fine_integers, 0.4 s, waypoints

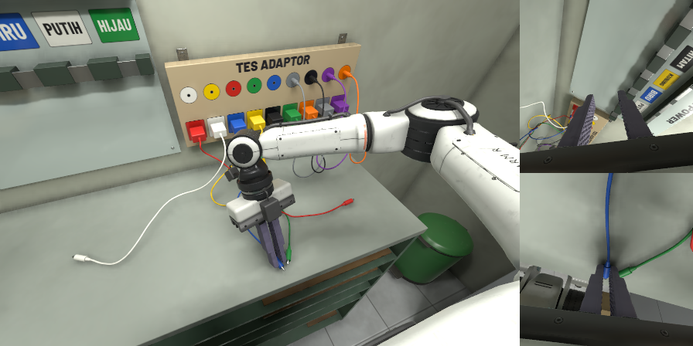R 348 -154 20, -43 -9 -90, 20 -98 0, 11. L 487 360 246, 86 -50 -12, 37 45 81, 40. Base. Head -22 43. Camera 147 -31 495, 68 -27 -68, -38 -93 0
34799,-15380,1981,29975,3037,-6927,1059,48746,36040,24560,11467,12548,3196,3971,0,0,0,-3850,7522

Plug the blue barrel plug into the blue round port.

34790,-15389,4284,30009,2895,-6810,16,48760,36028,24563,11471,12549,3197,3971,16,-1,2,-3839,7521
